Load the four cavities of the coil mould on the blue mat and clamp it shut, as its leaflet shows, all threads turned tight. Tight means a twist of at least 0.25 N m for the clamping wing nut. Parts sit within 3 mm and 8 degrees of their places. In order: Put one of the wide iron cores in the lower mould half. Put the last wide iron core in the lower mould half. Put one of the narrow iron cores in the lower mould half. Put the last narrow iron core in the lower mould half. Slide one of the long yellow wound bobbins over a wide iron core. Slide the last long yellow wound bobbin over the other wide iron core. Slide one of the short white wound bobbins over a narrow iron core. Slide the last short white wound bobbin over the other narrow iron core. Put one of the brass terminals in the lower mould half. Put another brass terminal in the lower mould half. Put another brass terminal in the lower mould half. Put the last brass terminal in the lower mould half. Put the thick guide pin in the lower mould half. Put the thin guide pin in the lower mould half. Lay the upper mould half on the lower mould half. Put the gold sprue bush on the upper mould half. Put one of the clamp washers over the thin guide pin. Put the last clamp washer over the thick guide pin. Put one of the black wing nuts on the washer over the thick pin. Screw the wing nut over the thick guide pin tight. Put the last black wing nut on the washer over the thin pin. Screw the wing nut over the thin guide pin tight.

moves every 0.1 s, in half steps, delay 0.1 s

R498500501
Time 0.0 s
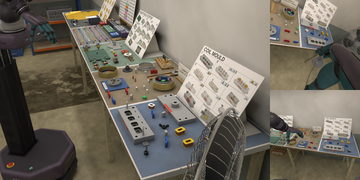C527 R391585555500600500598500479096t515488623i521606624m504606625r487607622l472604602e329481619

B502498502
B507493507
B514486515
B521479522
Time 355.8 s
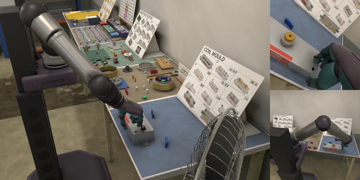C527 R493654478500600500595500532024t515518624i515571624m506543574r490540566l478539559e409546500

R543502485i500505501
R531502468i499508501
R515500457i498509501
R492500454i498508501
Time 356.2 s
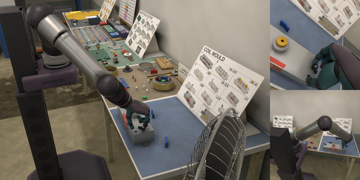C527 R499654478500600500594500533024t515518624i517571625m506543574r490540566l478539559e414549499

R474498460
R460500476i498501500
R454500495i499497499
R457500515i499495499
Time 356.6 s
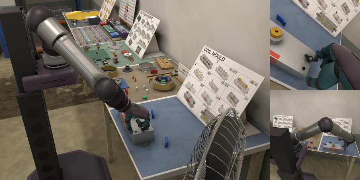C527 R496655471500600500594500533031t515518624i514583626m506543574r490540566l478539559e411550497

R464498531i500492500
R481498543i501491500
R495500553i502490500
R503500546i502493500
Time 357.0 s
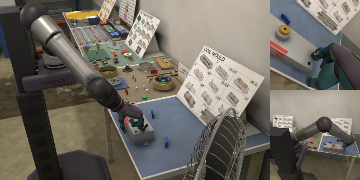C527 R492654473500600499595500531029t515518624i513579625m506543574r490540566l478539559e408548499

hold
Ri502499500
Ri501502500
Ri501504500
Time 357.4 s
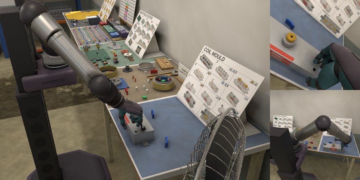C527 R492654479500600500595500532024t515518624i515571625m506543574r490540566l478539559e408546500

Ri500505500
R501500504i500506500
R516502509500498500500i500506501
R530502513i500506501
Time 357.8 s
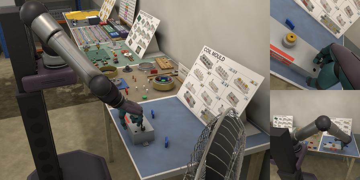C527 R492655479500600500595500532025t515518624i516573625m506543574r490540566l478539559e409546500

R542502506i499506501
R545500495
R538500474i499505500
R523500462i499505500
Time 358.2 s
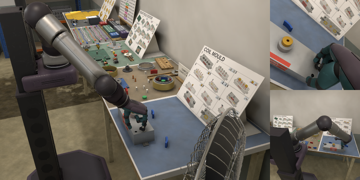C527 R498655479500600500594500533027t515518624i516576626m506543574r490540566l478539559e414549499

R501500455
R485498457
R468498469i499500500
R456498483500500500500i499497500
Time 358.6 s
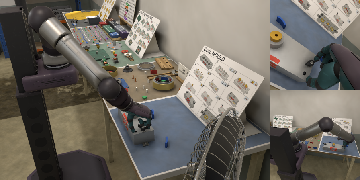C527 R500655473500600500594500533029t515518624i515581626m506543574r490540566l478539559e415551498

R453500504i499495499
R457500521i500493499
R471500538i501491499
R485498550i502491500
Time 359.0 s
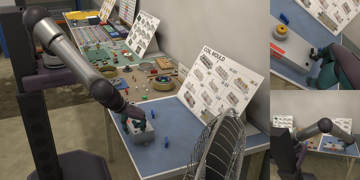C527 R493655472500600500594500533030t515518624i513582625m506543574r490540566l478539559e409549498

R505500557i503491500
R523500547
R538502529
R546502510i501503501
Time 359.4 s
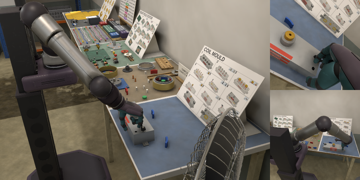C527 R493655479500600500594500533024t515518624i516570624m506543574r490540566l478539559e410547499

R543500489i500505501
R533500474i500507501
R516500461i499508501
R497500454i498507500
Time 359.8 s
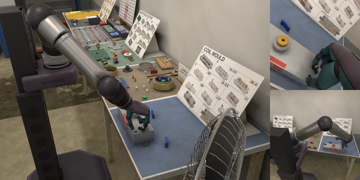C527 R500655477500600501594500534025t515518624i517572625m506543574r490540566l478539559e415550498

R478500461i498506500
R464500470i498502500
R467498484i499499500
Ri499495500
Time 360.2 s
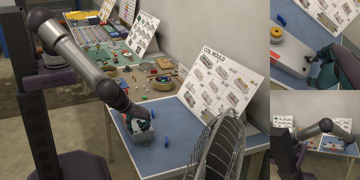C527 R498656472500600501594500534030t515518624i515582626m506543574r490540566l478539559e414552497

Ri499491500
Ri500489499
Ri501488499
Ri501487499
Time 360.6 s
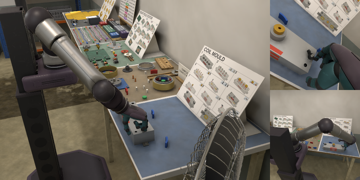C527 R496655471500600501594500534031t515518624i514584626m506543574r490540566l478539559e412551497

R494498500i501487499
R492498501i501487499
R488498502i502486499
R484498503i502486499
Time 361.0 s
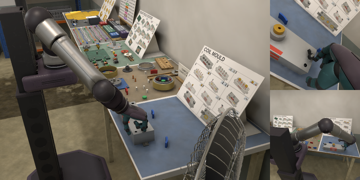C527 R496655471500600500594500534029t515518624i514581625m506543574r490540566l478539559e412551497

R482498504i502485498
R480498505
R479498507i503483498
R478498510i504482498
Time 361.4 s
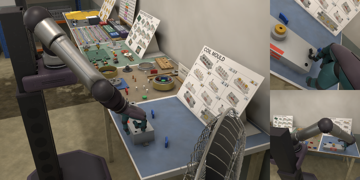C527 R495655471500600500594500533029t515518624i513581625m506543574r490540566l478539559e411551497

R477500514i504481498
R478500516i505479497
R479500520i505478497
R480500522i505476497
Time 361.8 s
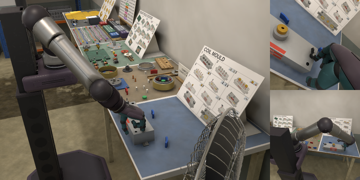C527 R494655472500600500595500532030t515518624i513583625m506543574r490540566l478539559e409549498

R481500526i506475496
R480500528i506473496
R496498501500500500500i506472495
R498498501i506471495
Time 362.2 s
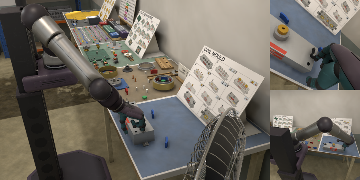C527 R493655472501600498595500530031t515518624i513583625m506543574r490540566l478539559e409548498

Ri506470494
Ri505472494
hold
hold
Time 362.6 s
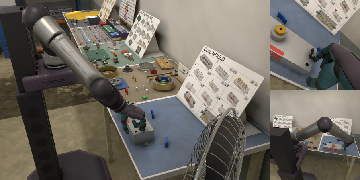C527 R494655472501600498596500529028t515518624i515577625m506543574r490540566l478539559e410549498

R496498501t500499500
R504496501
R506492500
R500486500i504479494
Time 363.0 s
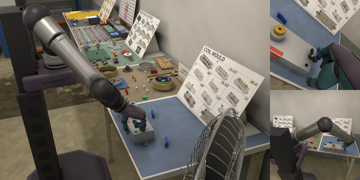C527 R495655471501600499595500530026t515517624i516573625m506543574r490540566l478539559e410549498

R494468500i503484495
R488448502i502487495
R478430503i502489496
R466420501i500501500
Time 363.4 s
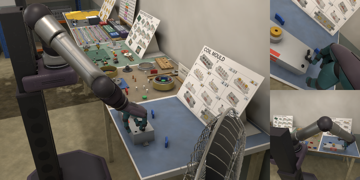C527 R495650471500600499595500531019t515517624i519558621m506543574r490540566l478539559e410546500

R458414495i497516504
R453412493i496518504e468446541
R458426494i497513502e481450543
R467444497i498506501e496460537
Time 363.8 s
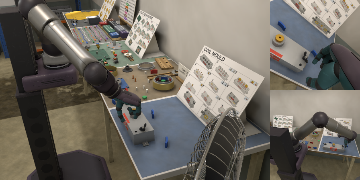C527 R489636470501600499595500531026t515517624i516573625m506543574r490540566l478539559e405537507

R480468498e504476524
hold
hold
hold
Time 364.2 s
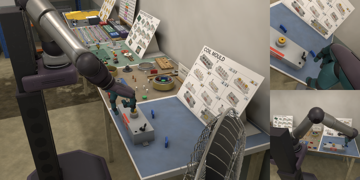C527 R486631470501600499595500531028t515517624i515577625m506543574r490540566l478539559e405534510

hold
hold
hold
hold
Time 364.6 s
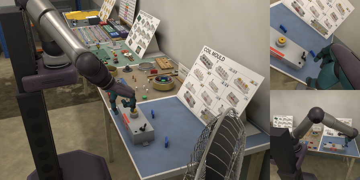C527 R486631469501600499595500531028t515517624i515577625m506543574r490540566l478539559e405534510

hold
hold
hold
hold
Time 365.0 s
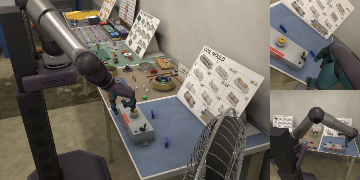C527 R486631469500600499595500531028t515517624i515577625m506543574r490540566l478539559e405534510

done
